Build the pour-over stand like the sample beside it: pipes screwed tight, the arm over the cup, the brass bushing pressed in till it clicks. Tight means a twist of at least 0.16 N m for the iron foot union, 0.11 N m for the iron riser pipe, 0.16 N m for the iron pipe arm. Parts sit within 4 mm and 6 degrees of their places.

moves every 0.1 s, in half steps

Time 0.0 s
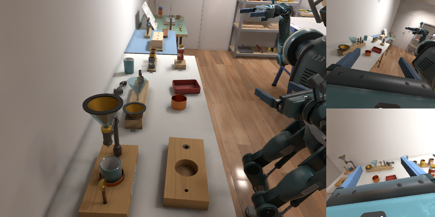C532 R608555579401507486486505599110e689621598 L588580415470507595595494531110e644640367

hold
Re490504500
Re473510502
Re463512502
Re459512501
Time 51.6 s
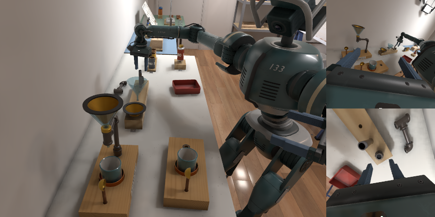C532 R476635571500600499408501539047e550584580 L573580366424507565565494576110e645640354

hold
hold
hold
hold
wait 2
R502524490
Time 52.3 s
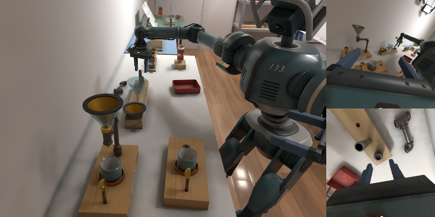C532 R475636571500600500408500539047e550584580 L573580366424507565565494576110e645640354

R503548480500502502500
R505556485
R503552492
R500542498
R500532500500500500460
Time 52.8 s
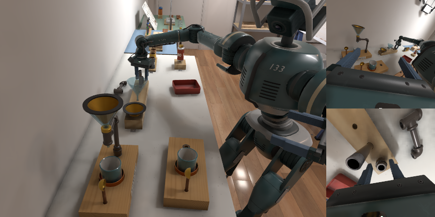C532 R476649568499600500408499540047e550584580 L573580366424507565565494576110e645640354

R500518500500500500460
R500508500500500500460
R500502500500500500465
R500500500
hold
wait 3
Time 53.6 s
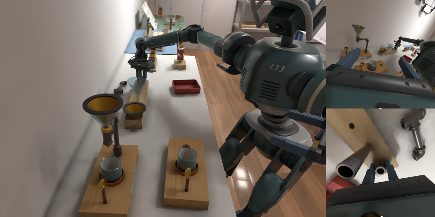C532 R476651568499600500408499540029e549584579 L573580366424507565565494576110e645640354

R500480500
R500456500500498500500
R500436498500496500500
R501424494500492500500
R501412492500484500500
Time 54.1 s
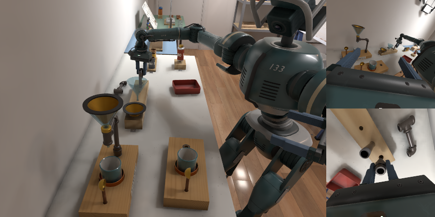C532 R476639568499600500407499537029e550584580 L573580366424507565565494576110e645640354

R504406490500478500500
R504402487502476500500
R504408487502476500500
R504426488500480500500
R503446492500478498500
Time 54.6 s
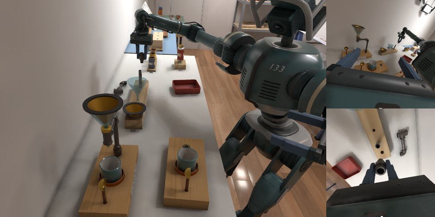C532 R477615565499600500402499517029e547583579 L573580366424507565565494576110e645640354

R501472496500446498500
R498490498500410500500
R500500500500392500500
R503500496502396500500
R511500471502424500500
